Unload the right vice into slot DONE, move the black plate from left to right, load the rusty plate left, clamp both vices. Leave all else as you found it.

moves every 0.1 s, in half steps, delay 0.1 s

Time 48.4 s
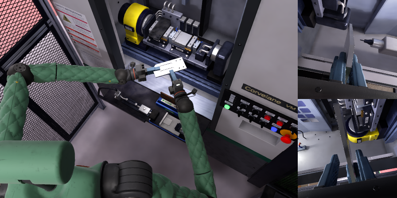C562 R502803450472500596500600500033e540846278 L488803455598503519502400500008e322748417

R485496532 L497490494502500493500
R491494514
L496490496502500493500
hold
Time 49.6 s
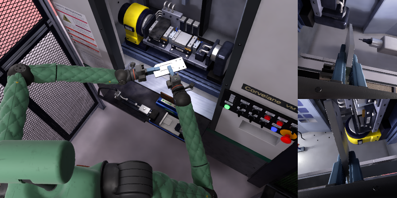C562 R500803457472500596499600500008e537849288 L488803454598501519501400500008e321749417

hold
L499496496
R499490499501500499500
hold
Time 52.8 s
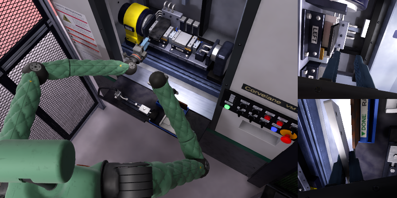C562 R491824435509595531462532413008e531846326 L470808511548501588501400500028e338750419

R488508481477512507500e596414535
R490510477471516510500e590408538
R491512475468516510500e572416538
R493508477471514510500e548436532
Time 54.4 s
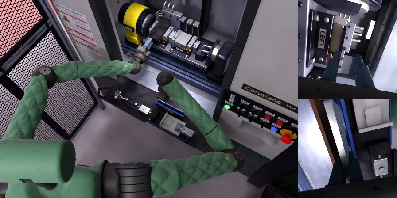C562 R497838423501600499446500416008e568813326 L476816519547500588500400500028e347757418

R515542487 L527508554e586534485
R502532493 L521498548
R497524497 L515492535
R499522499 L510494523500500500472
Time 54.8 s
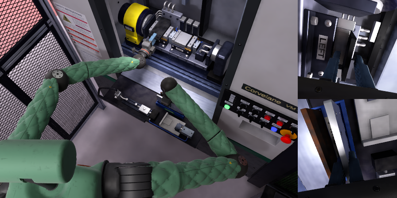C562 R500848421501600499446500416008e570813319 L482819530547500588500400500028e360763416

R499520499 L505494512
R497516497
R497508497
hold
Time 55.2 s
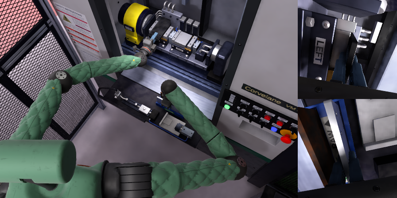C562 R500854421501600499446500416008e569815317 L483819533548500588500400500008e364764415

hold
hold
hold
R500496497500500500514
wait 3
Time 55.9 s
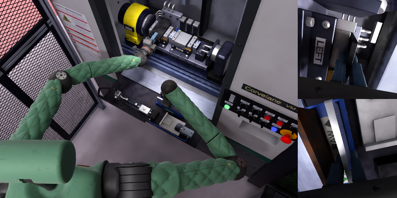C562 R500854421501600499446500416022e569815317 L483819533548500588500400500008e364764415

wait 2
R499490499 L499486496
R499478499 L499470496
R497454497 L499450493
R497430497 L501432489e510476505
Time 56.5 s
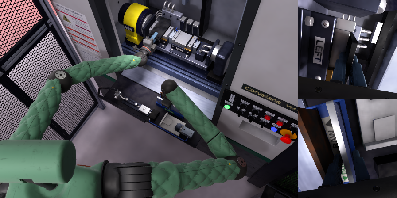C562 R500852421501600499446499416022e570814318 L483818533547502588501400502008e363763415

R497412497 L517436480
R497406497e505478536 L543456467
R499418499 L569484454
R505434503e507474532 L587496447e585532478
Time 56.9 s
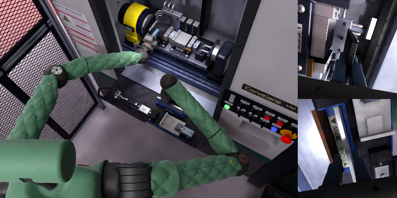C562 R500836420501600499446500416022e572810321 L487808529547502588501400502008e363755417

R515460511e517460522 L591498443e592532474
R530480521e522456515 L594496440e594532470
R535492525501500501500 L587500441e592536468
R529498520 L572506449e585540466
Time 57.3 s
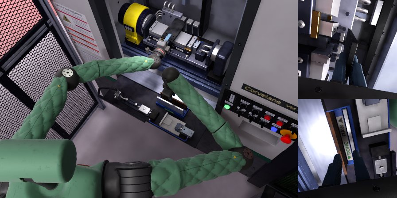C562 R503827423501600499446500416022e576801325 L507809518547502588501400501008e377758413

R516498512 L550516463e571544466
R505496506 L528528477e563548468
L508532491e548548470
L500524494e541542474
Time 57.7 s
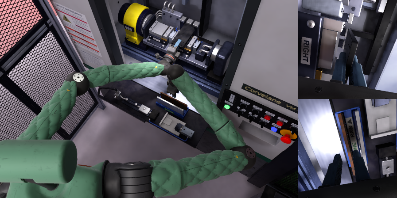C562 R508828427500600499446500416022e577800325 L519815511547502588501400501008e387763409

L496508496
hold
R499496496
hold
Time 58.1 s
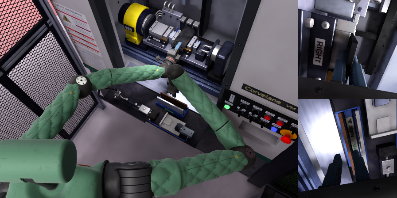C562 R508828427500600500446500416022e577800325 L519819510548500588500400500008e389766408

hold
L499498496500500500520
hold
hold
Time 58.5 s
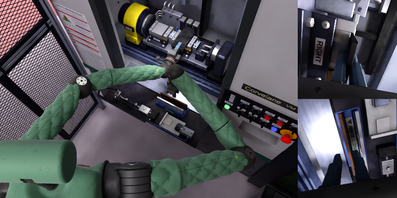C562 R508828427500600500446500416022e577800325 L519819510547500588500400500008e389767408

hold
hold
hold
R497502500 L492496494500502500500
R494514500 L485496486501504499500
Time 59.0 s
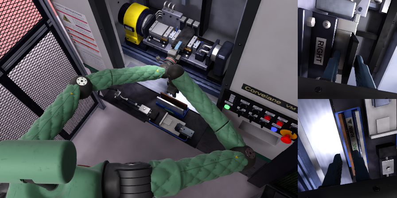C562 R508828427500600500446500416022e577800325 L519819510547500588500400500028e390767407

R490530501 L470494476501510499500
R487550504 L454494461500516500500
R484562506501500501500 L437492457500520500500e416482527
R486566505 L433490458500522500500e414480524
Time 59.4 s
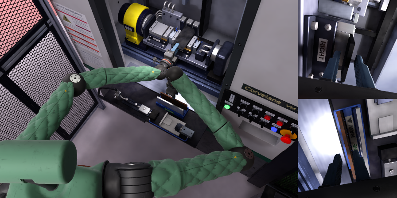C562 R507835428500600500446500416022e575803325 L514819506553500585500400500028e379764412

R491564502 L438488467500520500500e428484519
R497556500 L457492476500514500500
R500546497 L480492486500508500500
R500532497 L492496494
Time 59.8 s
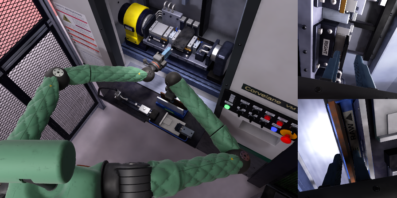C562 R505848429499600500446499416022e573808323 L502818499563500577500400500028e361759416

R499518499 L497496497
hold
hold
R499494499501500499478
